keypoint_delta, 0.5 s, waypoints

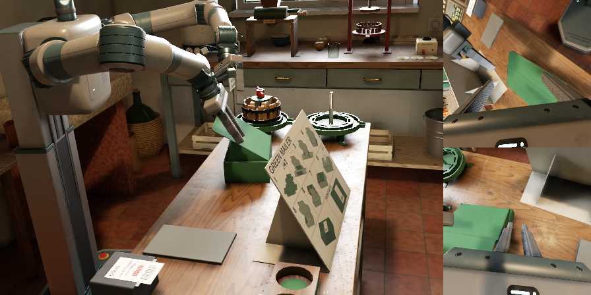R 16 561 1406, 45 89 9, -11 16 -98, 25. L -7 517 1573, 0 82 -57, -48 50 72, 128. Base. Camera 747, -3 39 92, 100 7 0

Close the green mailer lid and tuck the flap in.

R658504534419480597416525559 L494512501498502503503497497 B500500500
